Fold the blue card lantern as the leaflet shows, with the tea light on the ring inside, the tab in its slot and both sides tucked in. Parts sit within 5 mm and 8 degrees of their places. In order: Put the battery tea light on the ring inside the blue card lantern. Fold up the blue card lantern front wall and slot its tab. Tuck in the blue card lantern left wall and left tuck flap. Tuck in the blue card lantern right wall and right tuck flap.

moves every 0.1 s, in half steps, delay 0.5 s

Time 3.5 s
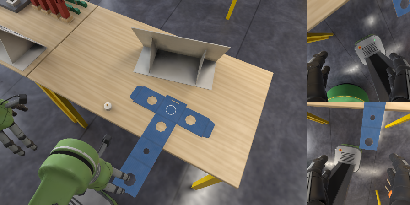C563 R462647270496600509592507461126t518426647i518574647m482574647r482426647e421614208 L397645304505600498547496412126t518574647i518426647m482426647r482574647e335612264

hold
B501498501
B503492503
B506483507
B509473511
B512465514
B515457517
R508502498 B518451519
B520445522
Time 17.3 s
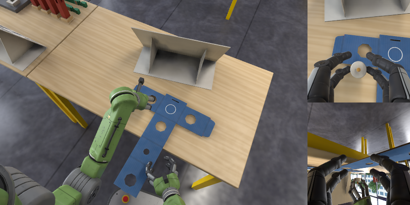C563 R506707285479563575407511464050t518467647i518533646m482533646r482467646e549663169 L492692355523584548590500457030t518523646i518477647m482476647r482524647e442669263

R487508468534430428500 L547532497499510498500m500507498
R489506474530442442500 L522522498
R490504480522458459500 Lm500508498r500492498
R493502490513476478500
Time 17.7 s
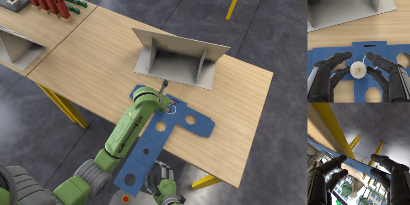C563 R502709280472560575454560435050t518467647i518533646m482533646r482467646e557660167 L514695354530584544582501442030t518523646i518477647m482476647r482524647e450668269

hold
hold
Lr500491498
R499500498
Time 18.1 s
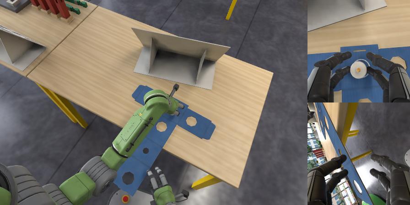C563 R500711274466558574516581443050t518467647i518533646m482533646r482467646e563656167 L523701353533585542578500437030t518523646i518477647m482476647r482524647e454668271

Lm500509498
hold
L498498499m500509497
Lr500491497
Lm500510497r500490497
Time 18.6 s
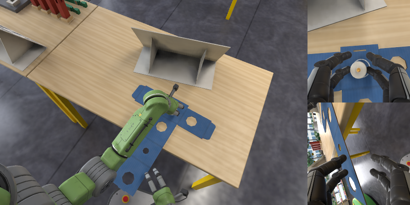C563 R500711273465558573525581448050t518467647i518533646m482533646r482467646e563656166 L523701353534584542578500437030t518523646i518477647m482476647r482524647e453668271

L498498499500502500500
hold
L501506498
L511518495r500490497
L513522494m500511497
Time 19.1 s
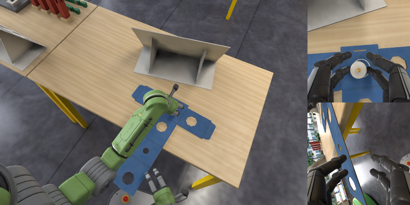C563 R500711273465558573525581448050t518467647i518533646m482533646r482467646e563655166 L523701353534584542578500437030t518523646i518477647m482476647r482524647e453668271

L507516496r500489497
L499510498
L498504499
hold
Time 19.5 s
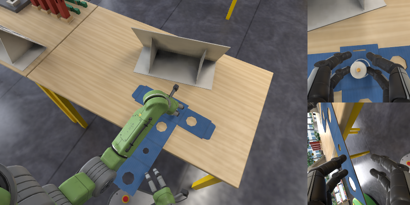C563 R500711273465558573525581448050t518467647i518533646m482533646r482467646e563655166 L523702353534584542577500437030t518523646i518477647m482476647r482524647e453668271

hold
R496500501499502498500 Lt500506500i500494500m500505498r500496498
Lt500508500i500492500m500502498r500499498
R496498501 Lm500501498r500500498
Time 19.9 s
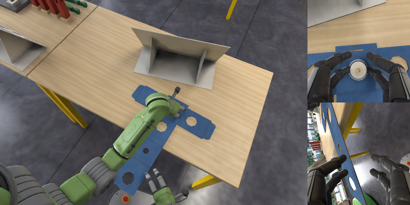C563 R500711273465558573525581448050t518467647i518533646m482533646r482467646e563655166 L525704353534584542577500437030t518523646i518477647m482476647r482524647e454669270

R496498499500502500500 Lm500500499r500501499
R494496500500502500500 Lm500499500r500502500
R494496502500502500500 L498496499m500498501r500502501
R494498502500504500500 L497480497m500496501r500503501
R492498500 L495458495m500496501r500503501
